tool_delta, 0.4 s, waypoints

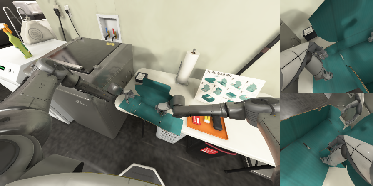R 191 702 427, 20 98 7, -90 16 41, 0, tips 17 42 134, 23 57 131, 4 52 125, -11 113 132. L -84 660 545, 19 97 -16, -42 -6 -91, 59, tips 13 -14 134, 25 -89 136, 6 -89 136, -11 -89 131. Base. Head 11 46. Camera 1466, 0 72 69, 100 0 0

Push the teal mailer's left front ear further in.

R501501503500500500500t506528488i500491496m502494496r500500500 L529540513510497503501t500500500i500501500m500500500r500500500 B500500500
